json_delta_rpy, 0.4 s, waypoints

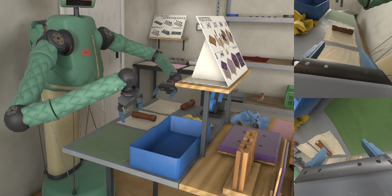R 646 -307 921, -11 37 -92, -28 -90 -33, 110. L 590 162 890, -4 -94 -34, -100 4 0, 110. Base. Camera 1310 -1423 1385, -44 85 -28, 88 47 2

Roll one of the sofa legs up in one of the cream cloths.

{"right": {"position": {"x": -2.6, "y": 157.5, "z": 17.5}, "rotation": {"roll": -3.7, "pitch": -1.3, "yaw": 6.3}}, "left": {"position": {"x": -0.1, "y": 0.7, "z": -0.3}}, "base": {"forward": 0.0, "left": -0.1, "turn_left": 0.0}}
